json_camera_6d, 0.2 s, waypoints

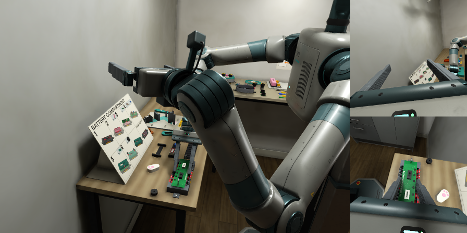R 31 226 1078, -16 97 -20, -98 -13 18, 52. L -80 -112 603, -49 -33 81, 86 -5 50, 128. Camera 1556, 4 -90 -42
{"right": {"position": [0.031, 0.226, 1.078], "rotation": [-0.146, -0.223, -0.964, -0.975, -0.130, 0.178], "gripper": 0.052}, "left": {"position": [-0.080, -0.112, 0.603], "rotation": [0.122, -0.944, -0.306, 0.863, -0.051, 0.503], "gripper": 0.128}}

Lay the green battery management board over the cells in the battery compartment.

{"right": {"position": [0.030, 0.228, 1.080], "rotation": [-0.146, -0.223, -0.964, -0.975, -0.131, 0.178], "gripper": 0.042}, "left": {"position": [-0.080, -0.112, 0.603], "rotation": [0.123, -0.944, -0.305, 0.863, -0.050, 0.503], "gripper": 0.128}}
